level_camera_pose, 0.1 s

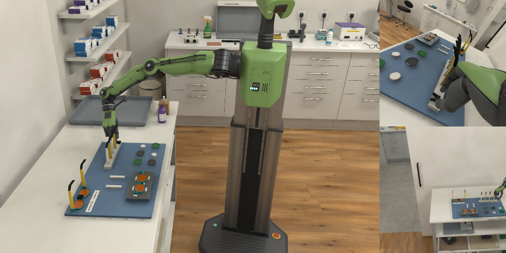R -358 858 1507, 18 98 -5, -4 -4 -100, 9, tips 15 29 125, 16 64 126, 6 43 74, -10 40 66. Base. Camera 915, 0 46 89, 100 -1 0
R411715627518598495496496400009t500500500i500500500m500500500r500500500 B500500500

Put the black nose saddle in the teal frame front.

R411715627518598496496496400009
